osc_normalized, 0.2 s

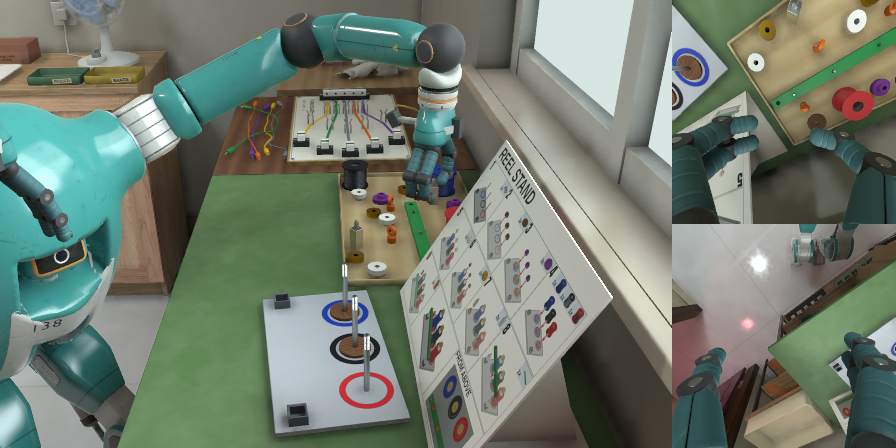R 379 -223 280, 0 0 -100, 0 100 0, 126, tips 0 -75 146, 12 74 147, -12 74 147. L 578 398 151, 0 -1 -100, -2 100 -1, 50, tips 0 34 131, 12 -33 133, -12 -33 133. Base. Camera 1009 -551 628, -49 74 -46, 84 54 -2

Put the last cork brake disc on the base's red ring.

[0.000, 0.000, 0.000, 0.000, 0.000, 0.000, -1.00, 0.000, 0.000, 0.000, 0.000, 0.000, 0.000, 0.000, 0.000, 0.000, 0.097, 0.222, -0.100, 0.007, -0.001, 0.155, 0.20, 0.000, 0.000, 0.000, 0.000, 0.000, 0.000, 0.000, 0.000, 0.000, 0.000, 0.000, 0.000]
